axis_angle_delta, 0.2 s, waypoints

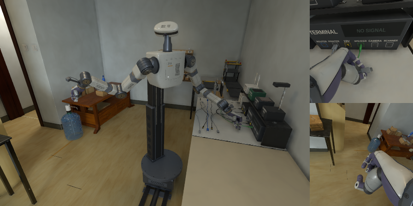R -191 -692 288, 4 -33 -94, -99 -13 0, 11, tips 17 28 106, 17 66 108, 7 43 74, -10 40 66, -21 39 59. L 525 395 28, 44 -25 -87, -50 -87 0, 5, tips 14 -32 125, 16 -58 126, 6 -45 63, -10 -41 57, -22 -42 51. Base. Camera 1029 -828 719, -75 54 -39, 59 81 -1

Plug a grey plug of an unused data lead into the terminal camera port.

right position: 0.0 0.0 0.0; rotation: -0.04 0.52 -0.85 0.2; gripper: 1.2; thumb: 0.0 0.0 0.0; index: 0.0 0.0 0.0; middle: 0.0 0.0 0.0; ring: 0.0 0.0 0.0; little: 0.0 0.0 0.0
left position: 0.0 0.0 1.6; gripper: 0.0; thumb: 0.2 -1.2 -0.3; index: 0.2 1.2 -0.4; middle: 0.0 0.0 0.0; ring: 0.0 -0.1 -0.1; little: 0.1 0.1 0.0
base: 0.0 0.0 0.0
